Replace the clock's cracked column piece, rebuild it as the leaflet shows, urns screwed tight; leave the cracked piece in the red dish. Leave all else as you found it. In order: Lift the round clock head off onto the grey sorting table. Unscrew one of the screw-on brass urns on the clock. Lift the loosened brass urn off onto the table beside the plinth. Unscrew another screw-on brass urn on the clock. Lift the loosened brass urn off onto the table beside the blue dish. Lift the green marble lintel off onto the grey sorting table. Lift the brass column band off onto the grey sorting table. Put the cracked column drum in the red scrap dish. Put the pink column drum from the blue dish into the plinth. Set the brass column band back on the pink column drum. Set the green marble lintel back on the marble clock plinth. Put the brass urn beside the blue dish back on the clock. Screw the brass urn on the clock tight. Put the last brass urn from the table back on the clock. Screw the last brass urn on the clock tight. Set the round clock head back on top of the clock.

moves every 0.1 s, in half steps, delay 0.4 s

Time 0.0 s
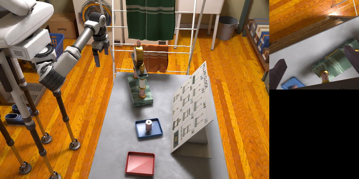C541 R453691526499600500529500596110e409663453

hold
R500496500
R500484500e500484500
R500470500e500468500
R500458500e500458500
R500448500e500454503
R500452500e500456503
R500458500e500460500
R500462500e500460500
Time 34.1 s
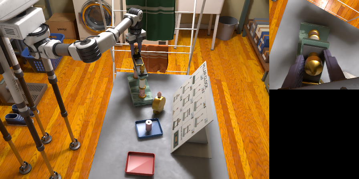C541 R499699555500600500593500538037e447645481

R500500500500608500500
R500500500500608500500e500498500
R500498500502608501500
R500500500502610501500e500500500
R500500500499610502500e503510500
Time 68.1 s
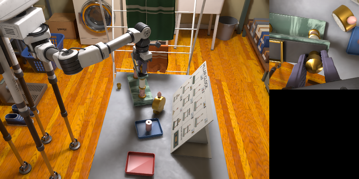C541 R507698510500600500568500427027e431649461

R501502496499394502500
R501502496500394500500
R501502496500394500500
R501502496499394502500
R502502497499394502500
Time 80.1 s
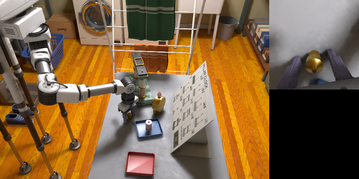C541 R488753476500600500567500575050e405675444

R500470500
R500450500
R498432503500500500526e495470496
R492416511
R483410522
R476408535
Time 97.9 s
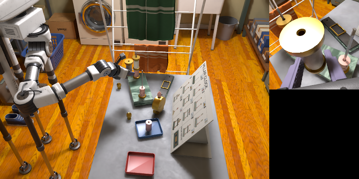C541 R488711520552557563578500437039e377688440

R477590507499488502500
R484576505500492500500
R492560501
R497544500
R498530499
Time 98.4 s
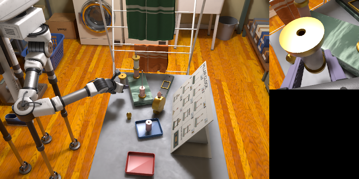C541 R478738524543558570585500448039e371703444

R498520499
R501510498
hold
hold
R501506498
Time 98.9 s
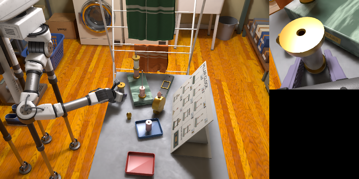C541 R477751525541557571586500450039e370709447

R500504500496500502527
hold
hold
hold
hold
hold
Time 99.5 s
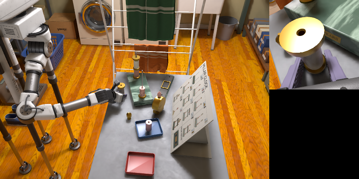C541 R477751525541557571586500449041e370708447

R498504503
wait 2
R492498494
R485490483
R478476466
R472468454
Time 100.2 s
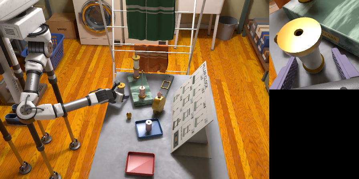C541 R477751524542557571586500449066e370708446

R478470453500502500500
R492472461500506500500
R520466467500512500500
R549458469500516500490
R570452471500520500500
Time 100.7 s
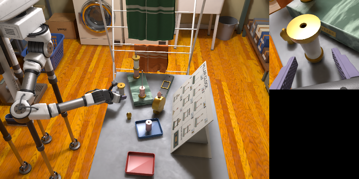C541 R472746516542558570586500449066e362704446

R582448472500524500500
R581450473500524500500
R573454477501522498500
R553466483501518498500
R533478487500512500500e520488497
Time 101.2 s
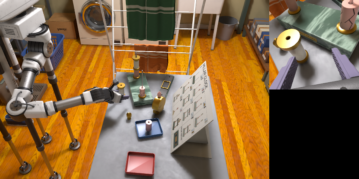C541 R483735508551558564578500438057e368697442

R515490494e506498499
hold
hold
R500500500
hold
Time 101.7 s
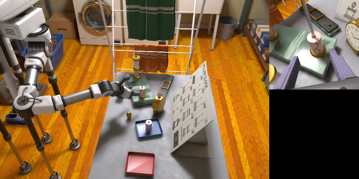C541 R497726503560558556568501426056e377691440

R505508504
R511518508
R523530520
R531536529
R536532532
R536524532
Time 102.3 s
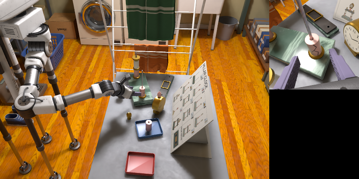C541 R499728503560558555568500426056e378692441

R528514526
R519506517
R508502509
R503500502
hold
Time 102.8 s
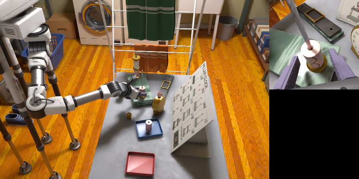C541 R507735511560558556568501426056e389694443

R500500500498500499460
R500500500498500499460
R500500500500500500460
hold
R500500500500500500460
R500500500500500500468
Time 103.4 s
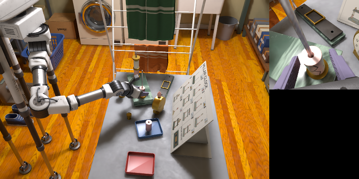C541 R509735512560558555568500426056e391694443

hold
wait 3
R500492500
R500480500
R500462500
R500448500
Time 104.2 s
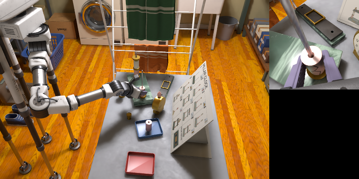C541 R509735512560558555568500426031e391694443

R500436500
R500428500501500498500
R499428502
R499428502
R500426500
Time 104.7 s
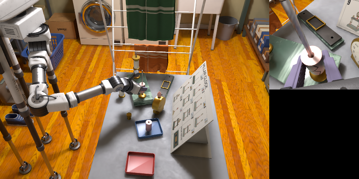C541 R509725512560558555568500426031e391688442

R500426500
R499426502
R499428502
R499434502
R499442502
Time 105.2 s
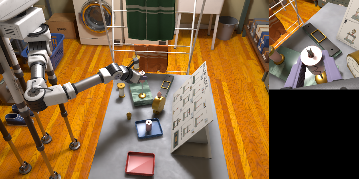C541 R509705512560558555568500426031e392678440

R500458500
R500474500
R501486498
hold
hold
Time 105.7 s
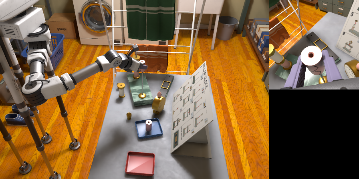C541 R508689513560558555568500426031e393670440

hold
R500492497
R499486492
R497490468500504500500
R498502440500506500500
R496518416500506500500
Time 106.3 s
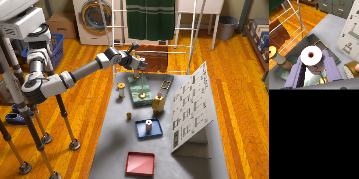C541 R509687512560557555568500426031e393669440

R497530402500508500500
R497538395500510500500
R496540394500510500500
R494542395500510500500
R495544398500510500500
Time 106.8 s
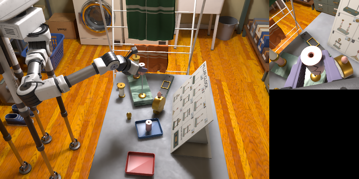C541 R508689495563557552564500423031e386674439

R495546398500510500500
R495546398500510500500
R495546398499510502500
R496546399499508502500
R496548399500508500500
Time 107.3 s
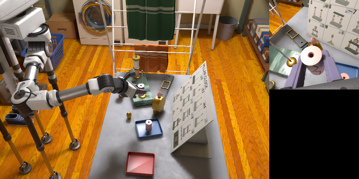C541 R507701467568557547557500418031e378684439

R496550399500510500500
R495550401500510500500
R497550402500510500500
R497552402500510500500
R496554404500510500500
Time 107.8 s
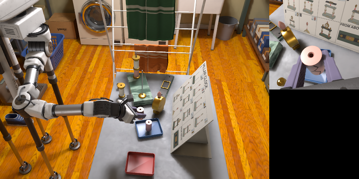C541 R506714440571557541550500413031e377691440

R495556408500510500500
R496558416500510500500
R498552440499508502500
R499542464497506500500
R501530483
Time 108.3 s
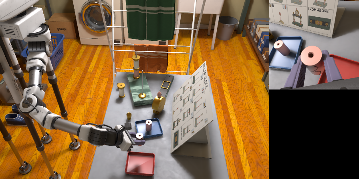C541 R504728414574557535542500409031e385695442

R499522494
R500512500
R502504501
hold
hold
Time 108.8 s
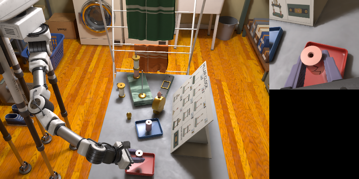C541 R504738404576557531538500408031e390698444

R500510500
R499524502
R499532502
R500532500
R500528500
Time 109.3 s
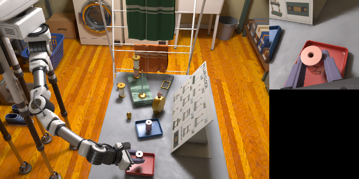C541 R504740404576558531538499408031e391698444

R500520500
R498510499
hold
hold
R500506500
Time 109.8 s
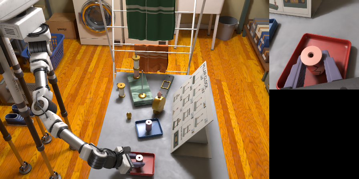C541 R504747405576557531538499408031e392701446

R500502500502500501525
hold
hold
hold
hold
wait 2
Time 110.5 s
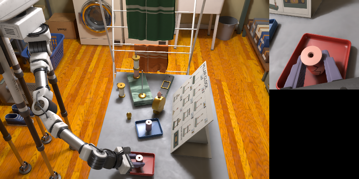C541 R504747405576557532538500408042e393701446

hold
R489492494
R477484490
R461474482
R450468480
R452466481500498500500
R462470491500496500500
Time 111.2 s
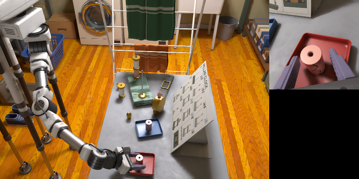C541 R503746404576557532538500408056e390701445

R479474514500494500500
R494474541500490500500
R509474567500486500500
R522476587500482500500
R529480597500480500500
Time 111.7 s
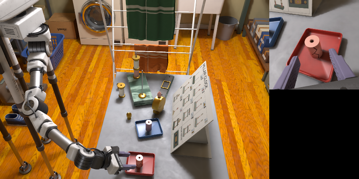C541 R492738401575557533540500408056e381699443

R532484600500480500500
R535494599500480500500
R534504597500480500500
R530518589500482500500
R526528578500484500500
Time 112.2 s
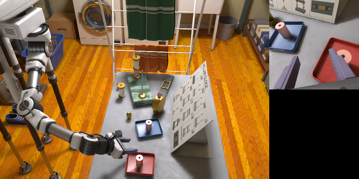C541 R496732422570558543553500415056e378700443

R517530553500488500500
R508526529500492500500
R503516510
hold
hold
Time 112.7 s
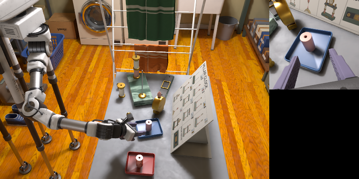C541 R504735445562558554566500425056e383703445

hold
R505506504
R512514511
R523526525503500500500
R535534534
R539532538
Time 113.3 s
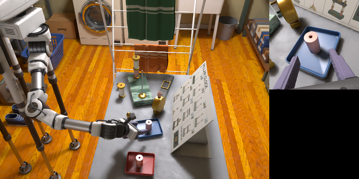C541 R505738447560558555568500426056e384704446

R536522535
R528512526
R521506519
R510502510
hold
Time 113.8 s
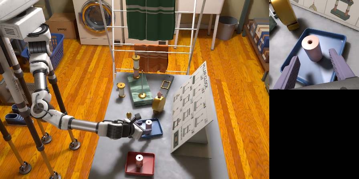C541 R513745455560557556568500426056e391708448

hold
R500500500500500500460
R500500500500500500460
R500500500500500500460
R501500498500500500460
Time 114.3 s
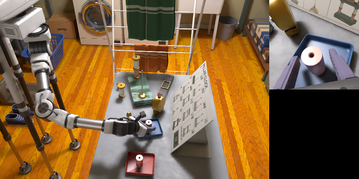C541 R516746458560557556568500426056e393708449

R500500500500500500468
R500500500
hold
hold
hold
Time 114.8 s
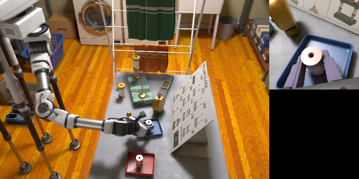C541 R516746458560557556568500426031e393708449

hold
R500492500
R500480500
R500464500
R500454500
R500460500
R500474500
R500488500
R500496500
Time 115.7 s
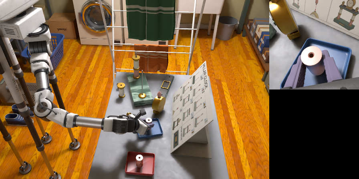C541 R516740458560557556568500426031e393705447

hold
hold
R500486503
R500470507
R496448522
R494432541
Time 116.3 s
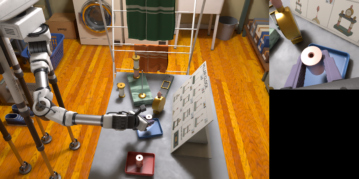C541 R516736458560557556568500426031e392703447

R492424557e486458482
R490422566e488456483
R489422570e491458486
R490424573e496462489
R490426576
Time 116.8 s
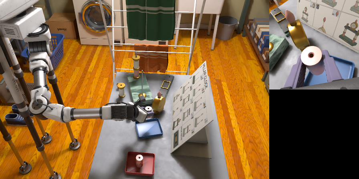C541 R515722466560557555567500426031e390697444

R490426576
R489428577
R489430577
R488432579
R489436580
